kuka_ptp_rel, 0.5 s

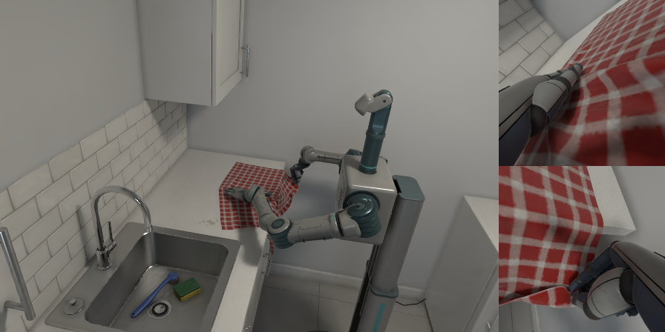R joints 118 135 56 124 -111 -89 72, 292 -544 874, -18 6 -98, 63 -76 -16, 0, tips 17 43 122, 24 52 120, 6 50 123, -8 29 66, -17 31 58. L joints 64 1 94 70 -134 -43 50, 561 -247 870, 18 -22 -96, -65 71 -28, 27, tips 56 -104 75, 27 -141 91, 4 -150 97, -17 -143 91, -40 -120 81. Torso joints 840. Camera 317 1232 1881, 12 -88 -47, -98 -17 5

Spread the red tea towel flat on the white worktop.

R: GRIP(61.7)
R: SET_thumb({thumb_x -1.1, thumb_y -39.8, thumb_z 4.9})
R: SET_index({index_x 0.0, index_y 31.9, index_z 2.3})
R: SET_middle({middle_x -0.5, middle_y 30.5, middle_z -0.9})
R: SET_ring({ring_x -0.8, ring_y 2.6, ring_z 9.6})
R: SET_little({little_x -1.4, little_y 0.9, little_z 7.5})
L: GRIP(24.7)
